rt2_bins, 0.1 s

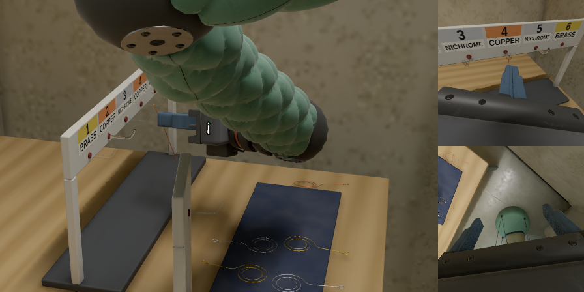R 669 -125 296, 0 0 -100, 0 -100 0, 110. L 891 318 150, 90 41 -13, 38 -90 -23, 0. Camera 22 841 543, 75 -53 -39, -58 -82 1

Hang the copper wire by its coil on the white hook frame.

0 128 128 128 128 128 128 0 128 128 128 128 128 128 218
